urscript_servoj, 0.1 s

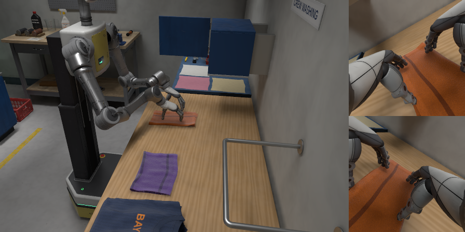R joints 30 31 -63 109 8 -67 73, 561 -36 850, -1 19 -98, 99 15 2, 98, tips 9 -6 134, 25 108 135, 7 108 135, -12 109 131. L joints 9 12 -34 111 -1 -74 42, 555 87 850, 2 -19 -98, -100 3 -2, 99, tips 9 7 133, 25 -108 135, 6 -109 135, -11 -109 131. Torso joints 825. Base. Camera 802 -1524 1749, -13 85 -51, 99 15 1
servoj([0.5163, 0.5429, -1.1032, 1.9037, 0.1420, -1.1722, 1.2712]) # right
rq_move(13) # right
set_thumb([0.009, -0.006, 0.134]) # right
set_index([0.025, 0.108, 0.135]) # right
set_middle([0.007, 0.108, 0.135]) # right
set_ring([-0.012, 0.109, 0.131]) # right
servoj([0.1558, 0.2082, -0.5918, 1.9307, -0.0191, -1.2944, 0.7391]) # left
rq_move(12) # left
set_thumb([0.009, 0.007, 0.133]) # left
set_index([0.025, -0.108, 0.135]) # left
set_middle([0.006, -0.109, 0.135]) # left
set_ring([-0.011, -0.109, 0.131]) # left
set_torso([0.825])
set_base([0.000, 0.000, 0.0000])

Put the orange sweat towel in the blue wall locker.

servoj([0.4928, 0.5314, -1.1017, 1.8868, 0.1086, -1.1732, 1.2936]) # right
rq_move(14) # right
set_thumb([0.010, -0.006, 0.134]) # right
servoj([0.1591, 0.2138, -0.6001, 1.9039, 0.0007, -1.2600, 0.7196]) # left
rq_move(11) # left
set_middle([0.006, -0.108, 0.135]) # left
set_base([0.000, 0.000, 0.0004])
